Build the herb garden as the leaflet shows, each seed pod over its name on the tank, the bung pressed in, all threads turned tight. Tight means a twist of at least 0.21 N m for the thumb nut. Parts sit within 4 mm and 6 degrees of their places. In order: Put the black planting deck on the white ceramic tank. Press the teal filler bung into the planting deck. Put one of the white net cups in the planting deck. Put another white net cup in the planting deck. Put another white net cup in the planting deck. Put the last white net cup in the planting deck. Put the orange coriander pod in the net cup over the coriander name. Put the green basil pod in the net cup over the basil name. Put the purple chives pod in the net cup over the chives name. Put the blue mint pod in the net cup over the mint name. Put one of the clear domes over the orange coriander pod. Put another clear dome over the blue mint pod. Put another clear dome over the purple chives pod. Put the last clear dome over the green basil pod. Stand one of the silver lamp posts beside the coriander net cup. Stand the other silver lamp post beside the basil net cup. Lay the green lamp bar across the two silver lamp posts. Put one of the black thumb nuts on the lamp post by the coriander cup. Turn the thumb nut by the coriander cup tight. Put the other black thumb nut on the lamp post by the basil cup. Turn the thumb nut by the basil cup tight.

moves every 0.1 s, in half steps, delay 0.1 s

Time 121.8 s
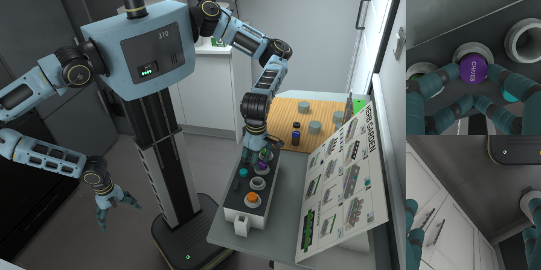C539 R400696390500600500581500558112t519434631i519566631m481566631r481434631e343590390 L522668411500600500431500427025t518520631i519479631m481493627r481508627e549611482

L500484503t500507500i500492500m500486502r500512502
L503470508500498500500t500502500i500498500m500491502r500508502
L516446522500492500500t500504500i500496500m500486503r500514503
L533430539500486500500m500489502r500511502
L554434563500480500500
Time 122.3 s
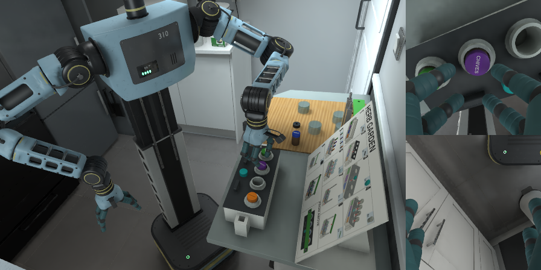C539 R400696390500600500581500558112t519434631i519566631m481566631r481434631e343590390 L523662412500600500433500426037t518526631i519473631m481480630r481520630e550610483

L572452585500474500500m500495501r500505501
L584476599500468500500
L589496605500466500500
L589512605502464501500m500499500r500501500
L589522603503466500500m500499500r500501500
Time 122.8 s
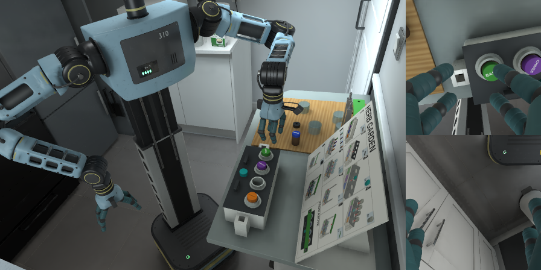C539 R400696390500600500581500558112t519434631i519566631m481566631r481434631e343590390 L539655430500600499450499413040t518528631i519472631m481473631r481527631e556601503

L586532600503466500500
L582540595501468498500
L570544584501472498500
L558542571501478498500
L538536548500484500500
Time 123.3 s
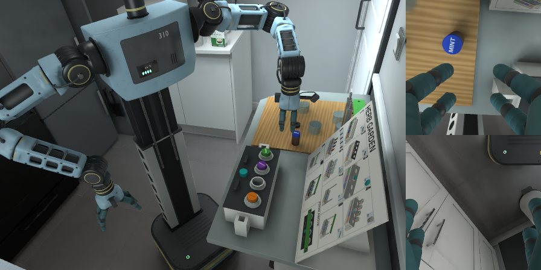C539 R400696390500600500581500558112t519434631i519566631m481566631r481434631e343590390 L555662448500600500470500405040t518528631i519472631m481472631r481528631e555591523

L522528530
L510518513
hold
hold
hold
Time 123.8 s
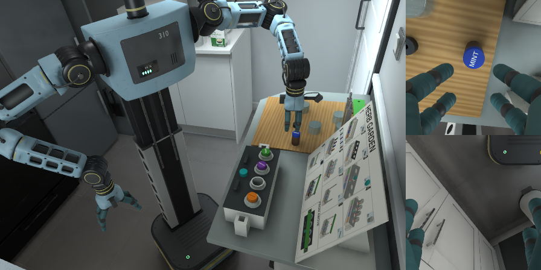C539 R400696390500600500581500558112t519434631i519566631m481566631r481434631e343590390 L561667454500600500477500403040t518528631i519472631m481472631r481528631e554588527

hold
hold
hold
L497498500
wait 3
L499514502
L499528502
L499542502
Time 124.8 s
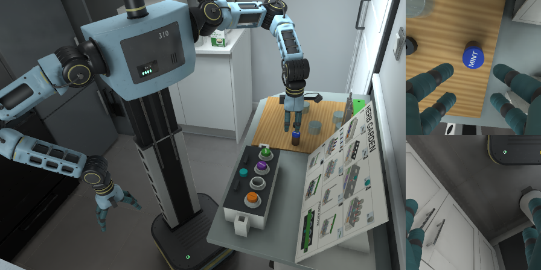C539 R400696390500600500581500558112t519434631i519566631m481566631r481434631e343590390 L561668454500600500477500403040t518528631i519472631m481472631r481528631e554589527

L499548502
L500542503
L499530502
L499516502
hold
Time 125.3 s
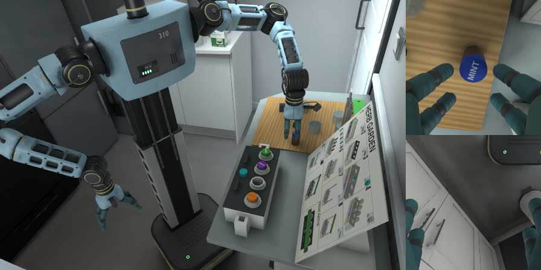C539 R400696390500600500581500558112t519434631i519566631m481566631r481434631e343590390 L561677454500600500477500403040t518528631i519472631m481472631r481528631e554593525

hold
hold
Lt500488500i500512500m500512500r500488500
Lt500496499i500505499m500505499r500495499
Lt500496500i500504500m500504500r500496500
Lt500499500i500503500m500505500r500495500
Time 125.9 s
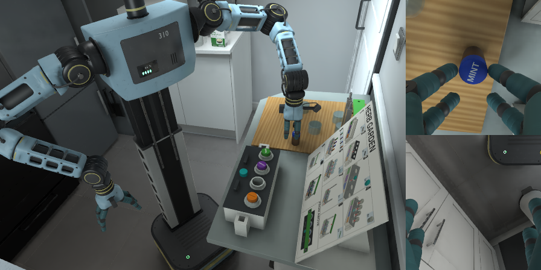C539 R400696390500600500581500558112t519434631i519566631m481566631r481434631e343590390 L561677454500600500477500403028t518521631i519478631m481478631r481522631e554593525

Lt500500501i500501500r500496500
Lr500495500
Lt500497499i500504499m500502499r500498499
Lt500492497i500511497m500507497r500493497
Lt500489496i500515495m500512495r500489495
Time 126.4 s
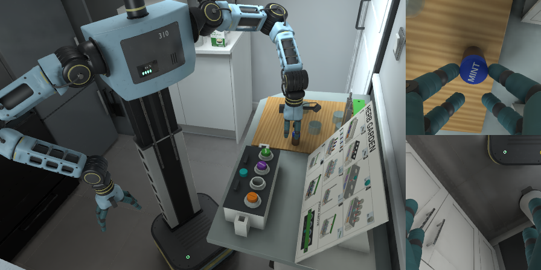C539 R400696390500600500581500558112t519434631i519566631m481566631r481434631e343590390 L561677454500600500477500403027t518522632i519478631m481483631r481517631e554593525

Lt500490497i500515495r500489496
Lr500493498
hold
Li500515495m500501500r500499500
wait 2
L498486499
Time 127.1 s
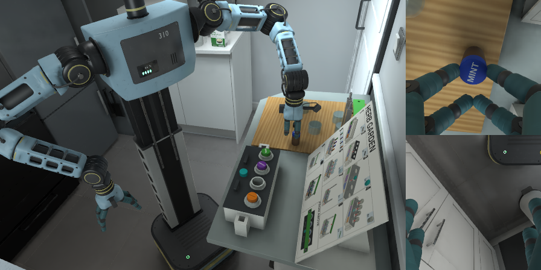C539 R400696390500600500581500558112t519434631i519566631m481566631r481434631e343590390 L561677454500600500477500403024t518520631i519480631m481493627r481507627e554593525

L497472492500498500500
L489450472500496500500
L482436447500494500500
L472428423500492500500
L463430405500490500500
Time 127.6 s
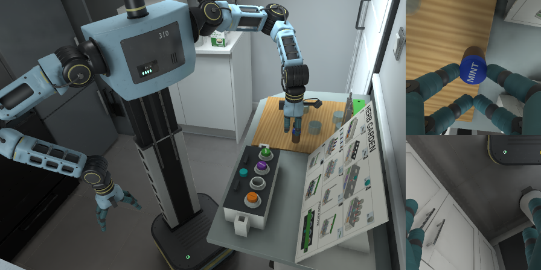C539 R400696390500600500581500558112t519434631i519566631m481566631r481434631e343590390 L559669449500600500479500402024t518520631i519480631m481493627r481507627e555593523

L455436396500490500500
L449442393500488500500
L441448394500488500500
L435452394500488500500
L428458396498488499500
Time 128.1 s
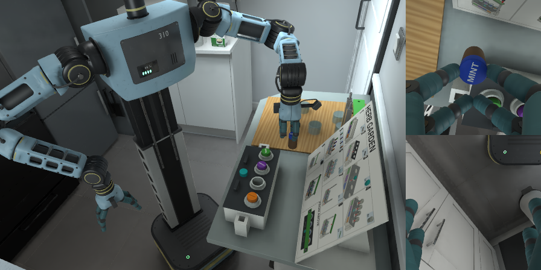C539 R400696390500600500581500558112t519434631i519566631m481566631r481434631e343590390 L549656426500600500487500401024t518520631i519480631m481493627r481507627e556601505

L423462399498488499500
L415468403498488499500
L409474406500488500500
L404484412500488500500
L403492419498488499500
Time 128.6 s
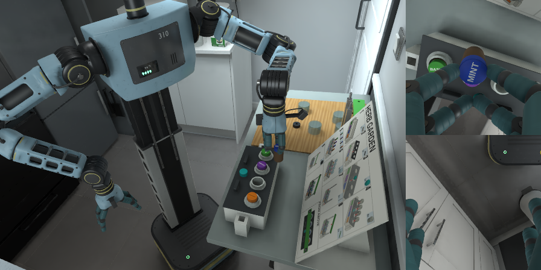C539 R400696390500600500581500558112t519434631i519566631m481566631r481434631e343590390 L532649405500600500496500400024t518520631i519480631m481493627r481507627e551606480

L413506433497490500500
L427518450497490500500
L452524470
L473524485
L490516497
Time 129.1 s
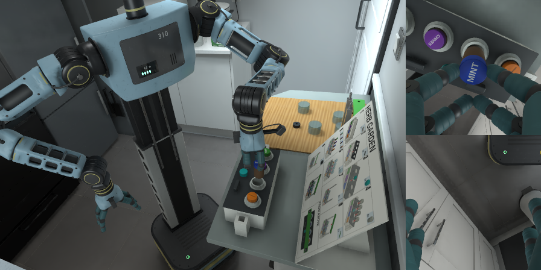C539 R400696390500600500581500558112t519434631i519566631m481566631r481434631e343590390 L516652392500600500503500400024t518520631i519480631m481493627r481507627e542608464

hold
hold
hold
Lt500492498i500516494
hold
L502500504
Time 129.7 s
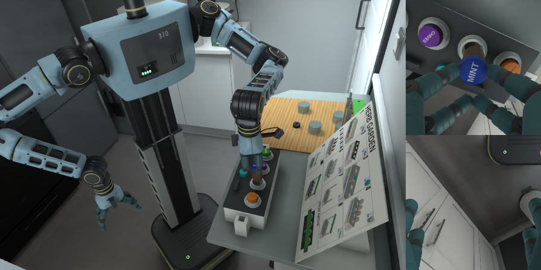C539 R400696390500600500581500558112t519434631i519566631m481566631r481434631e343590390 L515654392500600500503500400024t518520631i519480631m481493627r481507627e541609463

L503500505
hold
hold
hold
L500510503
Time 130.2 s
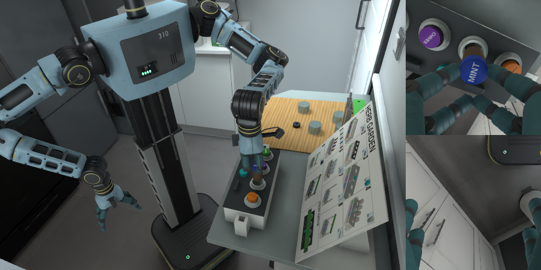C539 R400696390500600500581500558112t519434631i519566631m481566631r481434631e343590390 L515654392500600500503500400024t518520631i519480631m481493627r481507627e541609464

L499520504
L499526504
L499528504
L500538503
L500548503
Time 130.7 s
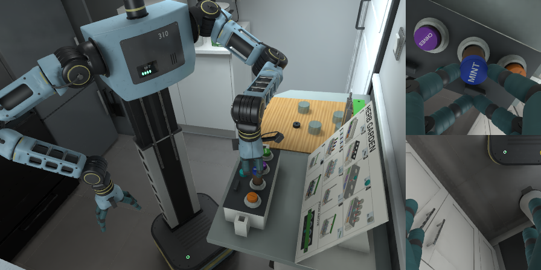C539 R400696390500600500581500558112t519434631i519566631m481566631r481434631e343590390 L515658392500600500503500400024t518520631i519480631m481493627r481507627e541610464

L500548503
L500542503
L500530503
L500520503
hold
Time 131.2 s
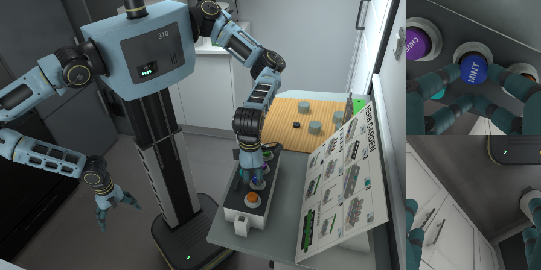C539 R400696390500600500581500558112t519434631i519566631m481566631r481434631e343590390 L515667392500600500503500400024t518520631i519480631m481493627r481507627e539613465

hold
L500500503
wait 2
Lt500496499i500508498m500501500
L500496503t500501500i500501500m500501500r500501500
Lt500502500i500498500m500498500r500502500
L502494504t500504500i500496500m500495500r500504500
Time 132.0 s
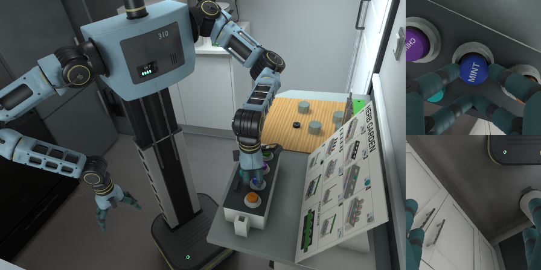C539 R400696390500600500581500558112t519434631i519566631m481566631r481434631e343590390 L515668392500600500503500400026t518522631i519480631m481493627r481508627e539613465

L502484504t500507500i500492500m500486502r500512502
L503470505t500502500i500497500m500491502r500509502
L513446516t500510500i500489500m500481503r500519503
L528430532t500506500i500493500m500485502r500516502
L553436558m500487502r500513502
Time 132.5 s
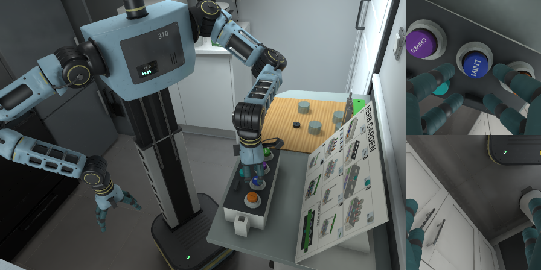C539 R400696390500600500581500558112t519434631i519566631m481566631r481434631e343590390 L516662393500600499503499400043t518530631i519471631m481477630r481522630e541612465

L574454582r500507501
L588476600m500496500
L594488605r500502500
L596498603
L594504605
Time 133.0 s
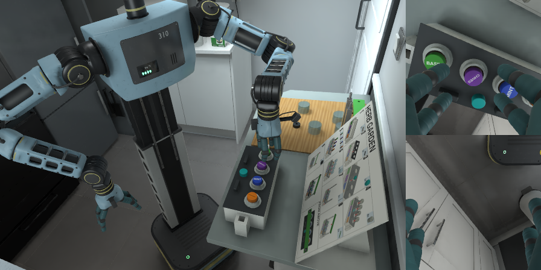C539 R400696390500600500581500558112t519434631i519566631m481566631r481434631e343590390 L532654410500600499503499400049t518533631i519468631m481467631r481532631e551607482

L596508603
L593512604
L593514604
L593516604
L594516602
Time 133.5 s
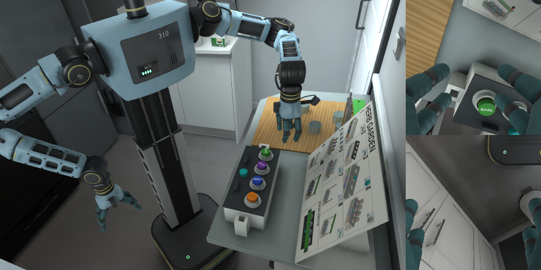C539 R400696390500600500581500558112t519434631i519566631m481566631r481434631e343590390 L553657432500600499503499400049t518533631i519467631m481467631r481533631e557600506

L593518601
L593522601
L591524600
L590526601
L587528598
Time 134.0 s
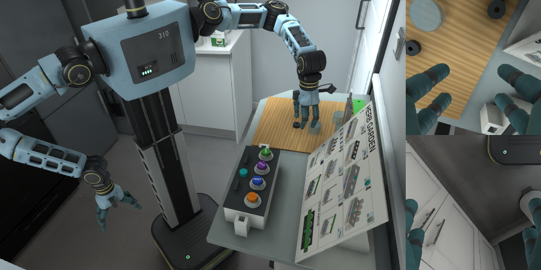C539 R400696390500600500581500558112t519434631i519566631m481566631r481434631e343590390 L573661452500600499503499400049t518533631i519467631m481467631r481533631e555589524

L578528588
L565528572
L545524552501500498500
L528522532
L513514516
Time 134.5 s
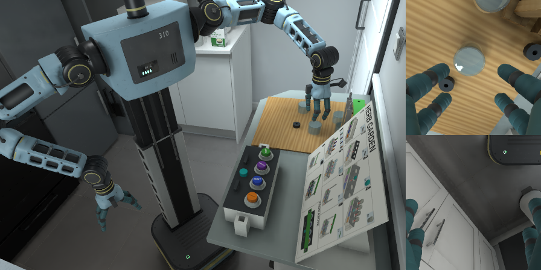C539 R400696390500600500581500558112t519434631i519566631m481566631r481434631e343590390 L588667468500600499503499400049t518533631i519467631m481467631r481533631e553584531

L503506508
hold
hold
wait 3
L496500499
hold
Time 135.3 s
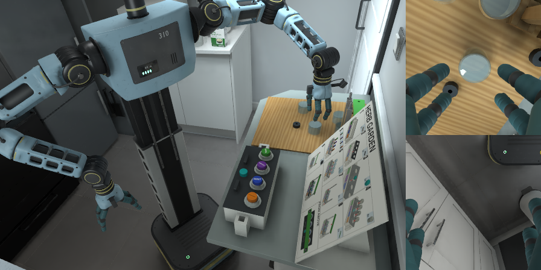C539 R400696390500600500581500558112t519434631i519566631m481566631r481434631e343590390 L589669470500600500503500400049t518533631i519467631m481467631r481533631e553584531

L496498499
hold
hold
hold
L499510502
L499524502
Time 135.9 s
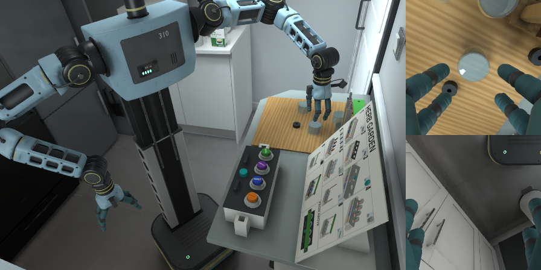C539 R400696390500600500581500558112t519434631i519566631m481566631r481434631e343590390 L588669469500600500503500400049t518533631i519467631m481467631r481533631e553584531

L497544500
L497558500
L499560502
L499552502
L499538502
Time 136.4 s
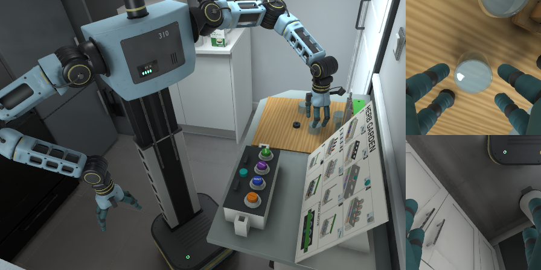C539 R400696390500600500581500558112t519434631i519566631m481566631r481434631e343590390 L588676469500600500503500400049t518533631i519467631m481467631r481533631e554589528

L499524502
L497512500
hold
L499500502
Lt500494500i500506500m500506500r500494500
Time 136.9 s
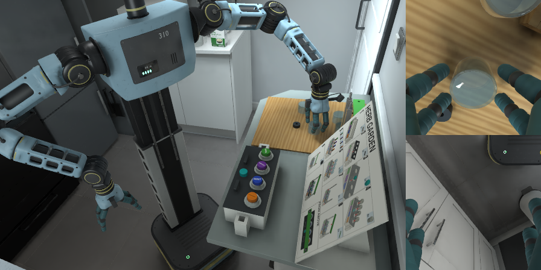C539 R400696390500600500581500558112t519434631i519566631m481566631r481434631e343590390 L588683469500600500503500400049t518533631i519467631m481467631r481533631e554591527

Lt500488500i500512500m500512500r500488500
Lt500488500i500512500m500512500r500488500
Lt500498499i500504499m500503499r500496499
Lt500496498i500508498m500507498r500492498
Lt500492497i500514496m500514496r500486496
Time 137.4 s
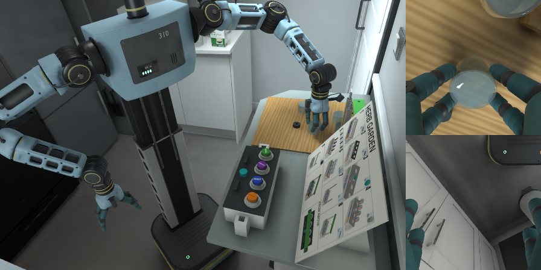C539 R400696390500600500581500558112t519434631i519566631m481566631r481434631e343590390 L588683469500600500503500400034t518524631i519475631m481474631r481525631e554591527

Lt500490497i500516495m500516495r500484495
Lr500484495
hold
Lm500514496
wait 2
L494486498
L489472491500502500500
L475452471
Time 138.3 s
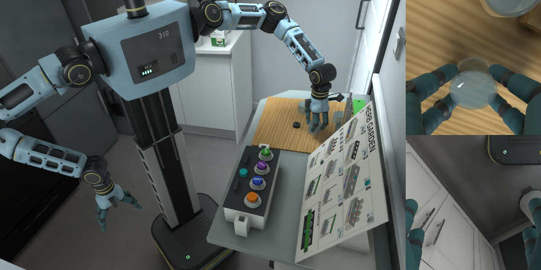C539 R400696390500600500581500558112t519434631i519566631m481566631r481434631e343590390 L588682469500600500503500400030t519523630i519476631m481476630r481524631e554591527

L458440448500504500500
L439436427500506500500
L428440412500508500500
L422446404500508500500
L419450401500508500500
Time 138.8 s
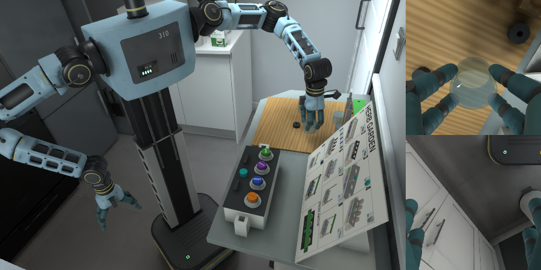C539 R400696390500600500581500558112t519434631i519566631m481566631r481434631e343590390 L579672458501600500500500400030t519523630i519476631m481476630r481524631e554590525

L419454401499508502500
L417458400499508502500
L416462399499508502500
L416466399500508500500
L417468397500508500500
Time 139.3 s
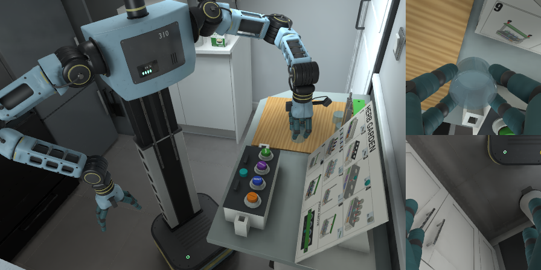C539 R400696390500600500581500558112t519434631i519566631m481566631r481434631e343590390 L560662434500600500493500400030t519523630i519476631m481476630r481524631e556599512

L417470397500508500500
L416472396500510500500
L414474397499510502500
L414476397499510502500
L414478397497508500500
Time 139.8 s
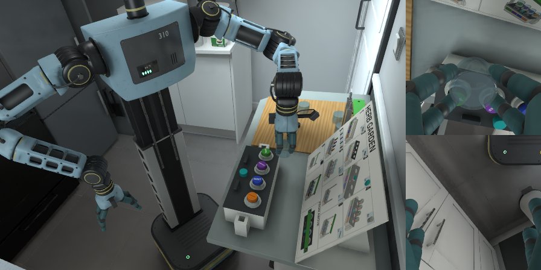C539 R400696390500600500581500558112t519434631i519566631m481566631r481434631e343590390 L542656412500600501487500401030t519523630i519476631m481476630r481524631e554606490

L414482397498508499500
L414486397498508499500
L414492397498508499500
L417498400497508500500
L428508412497508500500
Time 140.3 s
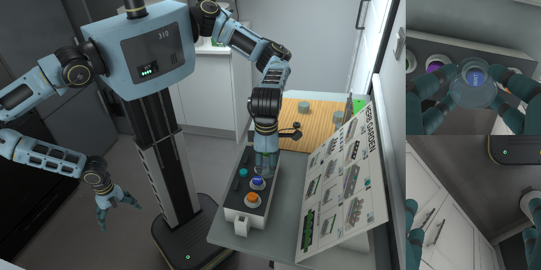C539 R400696390500600500581500558112t519434631i519566631m481566631r481434631e343590390 L524653389500600501481501402030t519523630i519476631m481476630r481524631e544606465

L441516428
L461524453497504500500
L480524475
L491518492
hold
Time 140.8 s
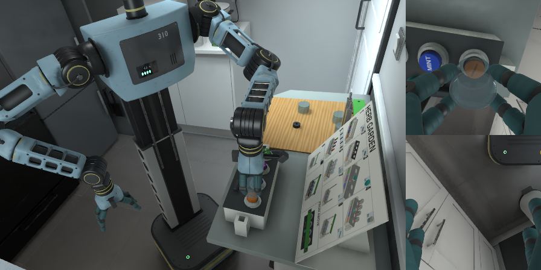C539 R400696390500600500581500558112t519434631i519566631m481566631r481434631e343590390 L514657376500600500478500403030t519523630i519476631m481476630r481524631e532605451

L500502503
hold
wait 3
L503498505
hold
hold
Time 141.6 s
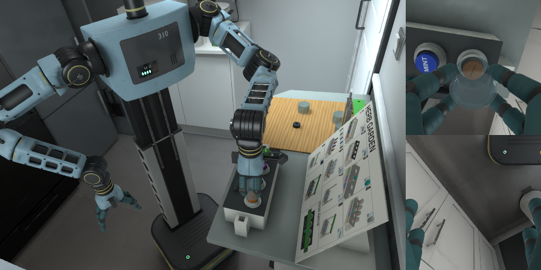C539 R400696390500600500581500558112t519434631i519566631m481566631r481434631e343590390 L514657376500600500478500403030t519523630i519476631m481476630r481524631e532605451

hold
hold
L500512506
L500524506
L500538506
L500542503
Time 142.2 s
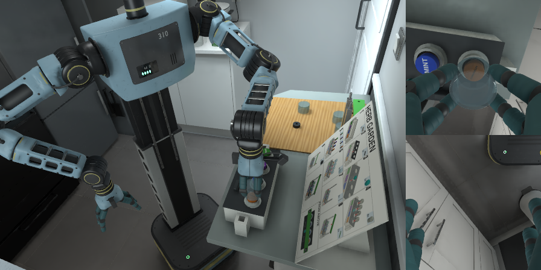C539 R400696390500600500581500558112t519434631i519566631m481566631r481434631e343590390 L514659377500600500478500403030t519523630i519476631m481476630r481524631e532606452

L500536503t500493499i500515495r500483495
L500526503500500500500
hold
hold
L500500503
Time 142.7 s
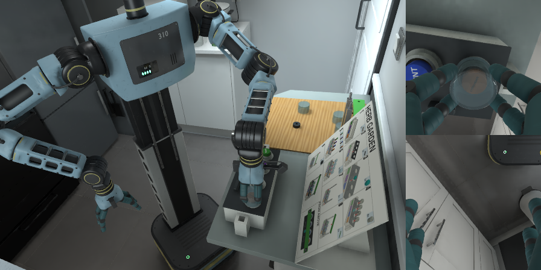C539 R400696390500600500581500558112t519434631i519566631m481566631r481434631e343590390 L514666377500600500478500403030t519523631i519477631m481476630r481524631e531608452

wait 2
Lt500494498i500511496m500511497r500487496
L500498503t500498499i500504499m500504499r500496499
Lt500501500i500499500m500499500r500501500
L500496503t500503500i500497500m500497500r500503500
L500484503t500505500i500495500m500495500r500505500
L500468506t500503500i500498500m500498500r500502500
L507442516500498500500t500507500i500494500m500494500r500506500
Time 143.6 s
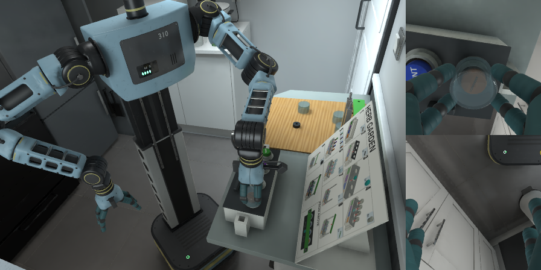C539 R400696390500600500581500558112t519434631i519566631m481566631r481434631e343590390 L514666377500600500477500403037t519526631i519473631m481473631r481527631e531608452

L515422531500496500500
L533422560500490500500r500504500
L549434587500486500500
L561456610502482501500
L566474620502480501500
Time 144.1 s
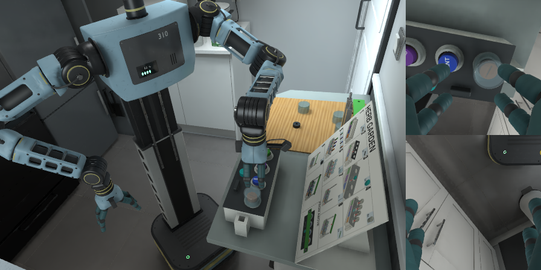C539 R400696390500600500581500558112t519434631i519566631m481566631r481434631e343590390 L518652384500600499482499402049t519533631i519468631m481468631r481533631e540605458

L567488624502480501500
L567494624503480500500
L567500624503480500500
L566504623503478500500e531492624
L567508624503478500500
